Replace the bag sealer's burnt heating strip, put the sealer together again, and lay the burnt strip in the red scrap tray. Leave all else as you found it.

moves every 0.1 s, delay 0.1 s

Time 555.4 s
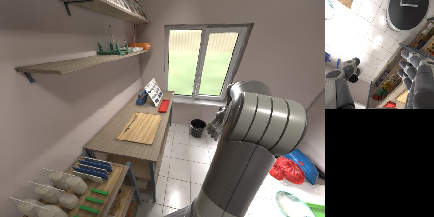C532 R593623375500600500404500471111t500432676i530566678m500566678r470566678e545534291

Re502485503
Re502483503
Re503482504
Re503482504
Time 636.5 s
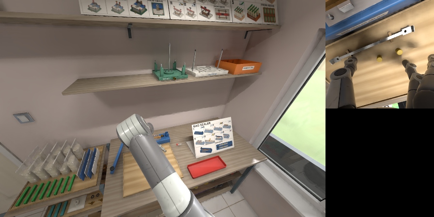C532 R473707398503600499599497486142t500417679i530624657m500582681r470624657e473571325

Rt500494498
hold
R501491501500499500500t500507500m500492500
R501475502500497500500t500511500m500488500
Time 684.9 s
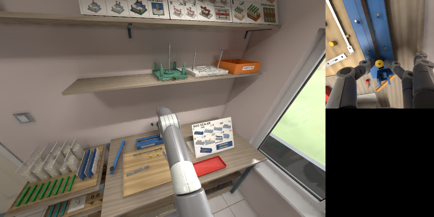C532 R497699444500600499511501599022t500475675i530604673m500521677r470615665e508590355

R500500500500513500500t500509498i500514489m500484495r500502499
R500500500500486500500t500516494i500501499m500474489r500492506
R500500499500462500500t500513495i500494504m500477490r500490508
R500499499500450500500t500515495i500495504m500476490r500493505
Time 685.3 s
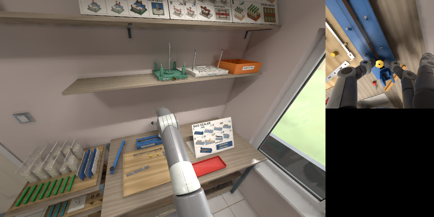C532 R497699444500600500514500599018t500478675i530615665m500519677r470615665e506590354

R500499499500448500500t500513496i500496503m500477491r500497502
R501499500500448500500m500478491
R501500500500449500500t500512496i500499501m500480492r500501499
R501500500500461500500t500506498m500490497r500502499
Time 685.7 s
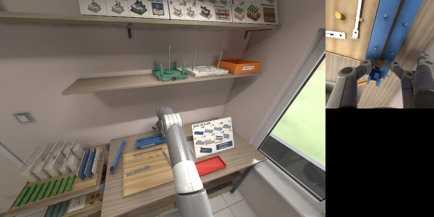C532 R497699444500600500438500579018t500478675i530609669m500519677r470606671e512589356

R501500500500483500500t500501500i500501500m500501500r500502499
R500500501500509500500t500499500m500501500
R500500501500535500500t500498500m500501500
R499500500500549500500
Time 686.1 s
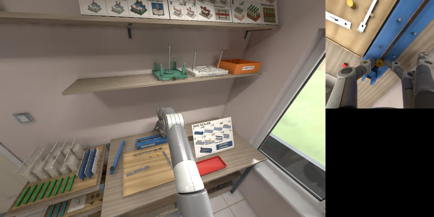C532 R497699445500600500431500572021t500476675i530609670m500521678r470607671e513589356

R499500500500552500500
R500500500500552500500t500500499
R501500500500552500500m500500499
R500500499500542500500t500501500i500516487m500498499r500517486
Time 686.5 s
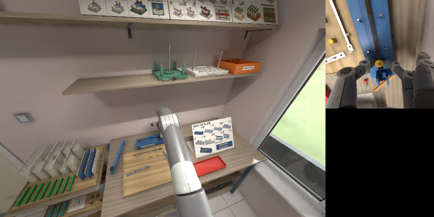C532 R497699445500600500505500600023t500475675i530608670m500521678r470607671e508590355

R499500499500520500500t500508498i500514489m500487496r500515489
R500500500500494500500t500515495i500508494m500477491r500507495
R501500500500468501500t500517494i500498502m500473488r500492506
R500499499500452501500t500515494i500494505m500475489r500492506
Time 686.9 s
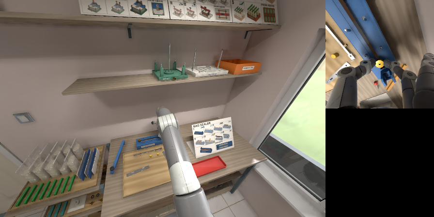C532 R497699445500600500520500598018t500478674i530618663m500519677r470620661e506590355

R500499499500448500500t500515495i500493505m500476490r500492506
R500499500500449500500t500513495i500494504m500478491r500492505
R500499500500449500500t500512496i500496502m500479492r500492505
R500500500500456500500t500508497i500501499m500486495r500497502
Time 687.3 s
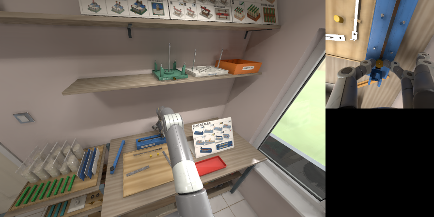C532 R497699444500600499444500583017t500478675i530607671m500518677r470608670e512589356

R501499501500476500500t500502499i500505497m500497499r500504498
R500500501500501500500t500499500m500501500r500506496
R500500500500528500500t500499500i500506496m500502500
R500500500500546500500r500501499
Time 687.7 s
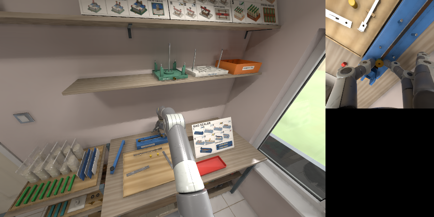C532 R497699445500600500434500575022t500476675i530608670m500521677r470609670e513589356

R499500500500551500500r500505496
R500500500500552500500m500499499r500505496
R500500500500552500500
R500500500500547500500t500502501i500516487m500499501r500517486
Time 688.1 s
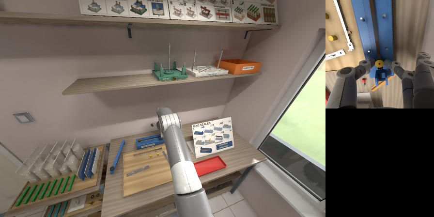C532 R497699445500600500499500600022t500475675i530608670m500521677r470607671e509589355

R500500500500527500500t500503499m500495499r500517487
R500500499500503500500t500510497i500510492m500484494r500512491
R501500499500476500500t500516494i500499500m500474489r500501499
R501500499500455500500t500514494i500494504r500493505
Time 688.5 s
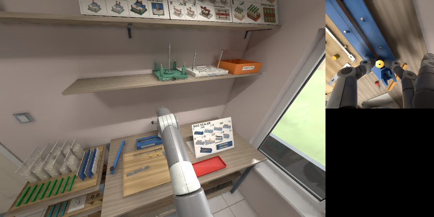C532 R497699445500600500525500597019t500477675i530618663m500520677r470620661e506590354

R501499500500448500500t500514495i500494504r500491507
R501499500500448500500t500513495i500497502m500478491r500492506
R501499500500448500500t500512496m500479492r500492505
R501499500500451500500t500510497m500484494r500497502
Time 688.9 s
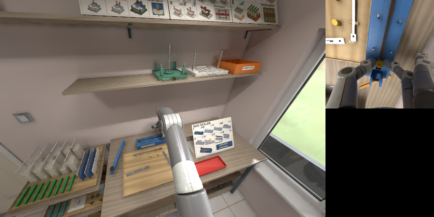C532 R497699444500600500449500586018t500478675i530606672m500519677r470611668e511589356

R501499501500469500500t500504499i500502499m500493498r500502498
Rt500499500m500501500r500506496
Rt500499500i500502499m500501500
hold
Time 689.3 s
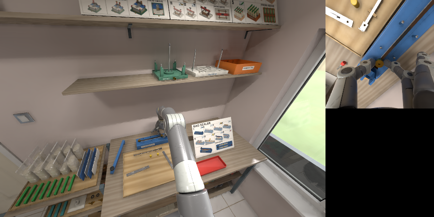C532 R497699444500600499421500562021t500476675i530607671m500521677r470612668e514589356

hold
hold
R500500500500522500500
R500500500500545500500t500501499m500499499
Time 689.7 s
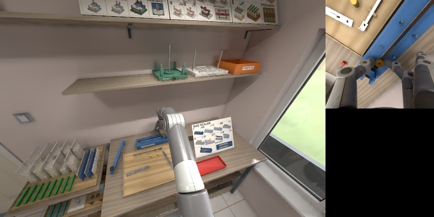C532 R497699445500600499425500566023t500475675i530606672m500521677r470613666e514589356

R499500500500551500500
R500500500500551500500
R500500500500552500500
R500500500500550500500i500513490m500499500r500511491
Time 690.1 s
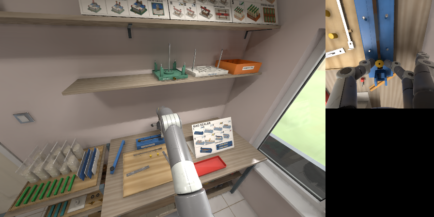C532 R497699445500600500494500600023t500475675i530606672m500521677r470613666e509589355

R499500499500532500500t500507498i500516488m500489496r500507494
R500500499500508500500t500514496i500511492m500479492r500500499
R501500500500480500500t500516494i500501499m500474489r500492506
R501500500500458500500i500494504r500492506
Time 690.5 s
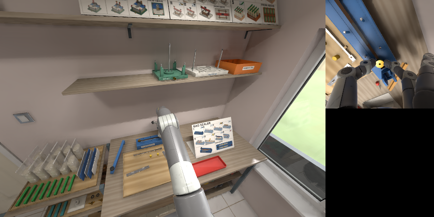C532 R497699444500600500527500596018t500478674i530618663m500519676r470617663e506590355

R500499500500449500500t500515495i500493505r500492505
R500499500500449500500i500492505m500477491r500492505
R501500500500449500500t500514495i500492505r500492505
R501500500500450500500t500513495m500480492r500493504
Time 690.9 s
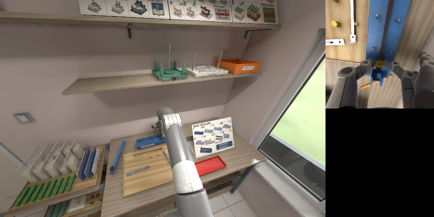C532 R497699444500600500452500588017t500478675i530609669m500518676r470607670e511589356

R500500500500465500500t500506498i500501500m500491497r500499500
Rt500499500i500505497m500500499r500505497
R500500501500515500500t500498500m500501500
R500500501500539500500t500499500r500504498
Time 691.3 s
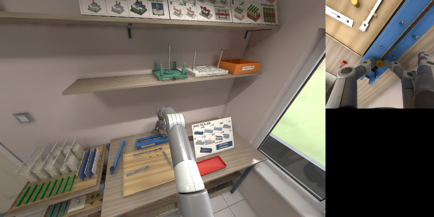C532 R497699444500600500423500564020t500476675i530609670m500520677r470607670e514589356

R500500500500550500500
R500500499500552500500
R500500500500552500500m500499499
R500500500500552500500t500499501i500505496m500502501r500507495
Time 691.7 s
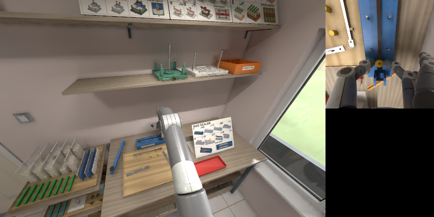C532 R497699445500600500489500599022t500475675i530610668m500521677r470609669e510589355

R500500500500538500500i500514489m500501501r500515488
R500500500500515500500t500507498i500509493m500489497r500511492
R500500500500488500500t500515495i500499501m500477491r500499501
R500500499500463500500t500518493i500492506m500472488r500493506
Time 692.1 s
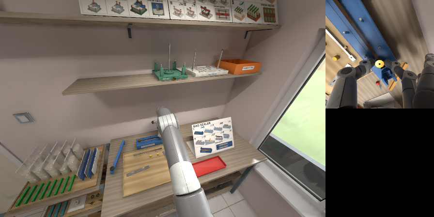C532 R497699445500600500530500596021t500476675i530620661m500520677r470621660e506590355

R500499499500451500500t500515494i500492506m500476489r500492506
R501499500500449500500t500515495i500492506m500477491r500492505
R501499500500449501500t500513496i500492505m500480492r500492505
R501499500500449501500t500512496i500492505m500481493r500492505
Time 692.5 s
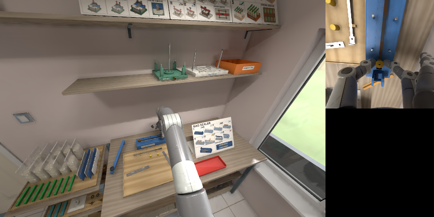C532 R497699444500600500458500591018t500477675i530611668m500519677r470610668e511589355

R501499501500459500500t500507498i500498501m500489497r500498502
R500499501500481500500t500501500i500505497m500499500r500504498
R500500501500506500500t500499500m500501500
R500500501500532500500t500499499m500501499
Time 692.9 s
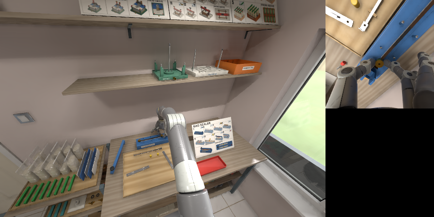C532 R497699444499600499422500563021t500476676i530609669m500520678r470609669e515589356

R500500500500548500500i500502499
R500500500500552500500r500501499
R500500500500552499500
R500500500500552499500
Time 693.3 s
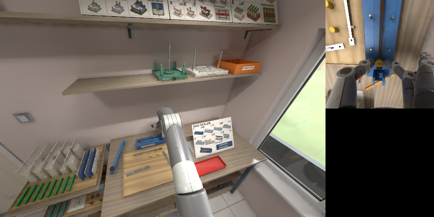C532 R497699445500600500493500600023t500475675i530612667m500521677r470611668e509590355

R500500500500544500500t500503500i500512490m500495499r500512490
R500500499500523501500t500510497i500509493m500484495r500506495
R500500499500497500500t500516494i500503498m500475489r500497502
R500500499500470500500t500515494i500495504m500475489
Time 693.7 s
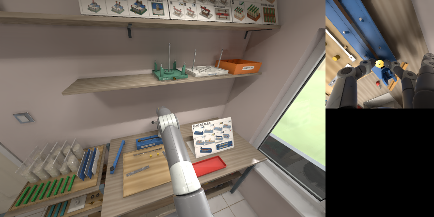C532 R497699445500600500531500595018t500477675i530619662m500519677r470618662e506590355

R500499499500453500500t500515495i500492506r500492505
R500499500500448500500i500492505m500476490r500492505
R500499500500448500500t500514495i500494504m500477490r500492505
R500499500500449500500i500494504m500478491r500492504
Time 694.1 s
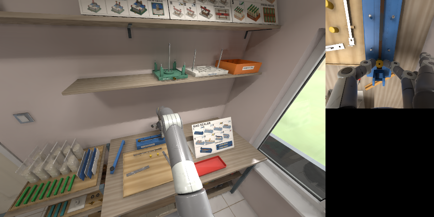C532 R497699445500600500463500593017t500478675i530610669m500518676r470607669e510589355

R500500500500454500500t500510497m500485495r500496502
R500500500500474501500t500503499i500500499m500495499r500502499
R500500500500499500500t500499500i500503498m500501500r500506497
R500500500500525500500t500499500
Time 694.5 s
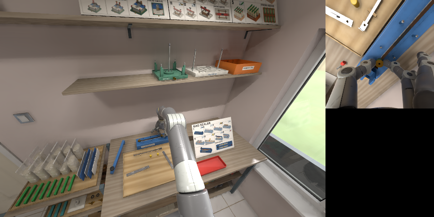C532 R497699444500600500422500562019t500477675i530606671m500519677r470604671e515589356

R500500500500544500500
R500500500500551500500
R500500500500552500500e484502498
R500500500499552500500
